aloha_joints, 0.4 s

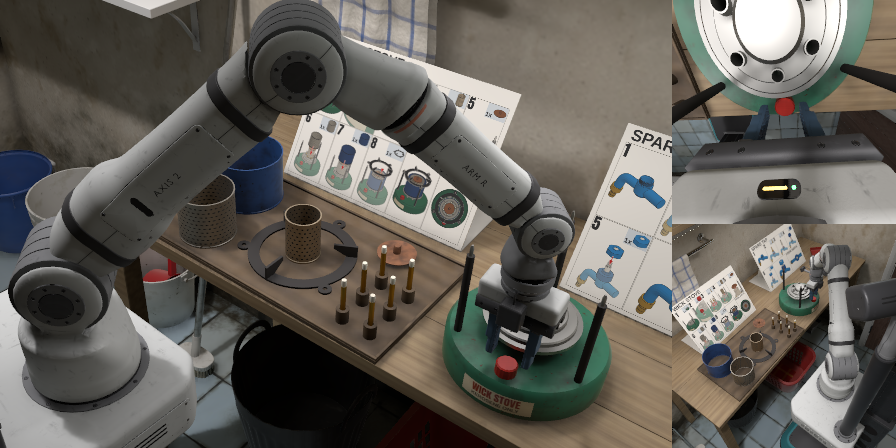R joints 46 39 93 0 48 -52, 466 -418 101, 0 0 -100, 10 -99 0, 43. Torso joints 487. Base. Camera -295 -703 884, 63 50 -60, 64 -76 4
[0.801, 0.680, 1.623, -0.001, 0.832, -0.901, 0.39, 0.487, 0.000, 0.000, 0.000]

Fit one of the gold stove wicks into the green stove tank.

[0.714, 0.609, 1.543, -0.003, 0.980, -0.692, 0.35, 0.487, 0.000, 0.000, 0.000]
